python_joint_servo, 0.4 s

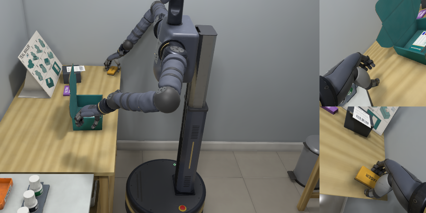R joints 23 92 -77 97 4 -14 100, 366 -563 820, -1 0 -100, 96 -27 -1, 64, tips 15 8 124, 21 86 125, 4 86 125, -12 86 122, -27 85 110. L joints 99 82 -130 129 19 -31 69, 452 279 964, 20 -7 -98, -92 33 -21, 39, tips 15 -20 125, 21 -74 125, 5 -74 125, -13 -75 122, -28 -76 109. Torso joints 772. Base. Camera 287 1528 1880, -11 -83 -54, -99 9 7
right.servo_j([0.408, 1.600, -1.342, 1.685, 0.061, -0.250, 1.738])
right.gripper.move(0.064)
right.move_thumb(0.015, 0.008, 0.124)
right.move_index(0.021, 0.086, 0.125)
right.move_middle(0.004, 0.086, 0.125)
right.move_ring(-0.012, 0.086, 0.122)
right.move_little(-0.027, 0.085, 0.110)
left.servo_j([1.723, 1.423, -2.274, 2.254, 0.330, -0.538, 1.200])
left.gripper.move(0.039)
left.move_thumb(0.015, -0.020, 0.125)
left.move_index(0.021, -0.074, 0.125)
left.move_middle(0.005, -0.074, 0.125)
left.move_ring(-0.013, -0.075, 0.122)
left.move_little(-0.028, -0.076, 0.109)
torso.move(0.772)
base.move(0.000, 0.000, 0.000)

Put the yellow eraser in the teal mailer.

right.servo_j([0.407, 1.591, -1.345, 1.676, 0.047, -0.251, 1.750])
right.gripper.move(0.050)
right.move_thumb(0.015, 0.014, 0.124)
right.move_index(0.021, 0.078, 0.125)
right.move_middle(0.004, 0.078, 0.125)
right.move_ring(-0.012, 0.078, 0.122)
right.move_little(-0.027, 0.086, 0.110)
left.move_index(0.021, -0.075, 0.125)
left.move_middle(0.004, -0.075, 0.125)
left.move_little(-0.028, -0.077, 0.109)
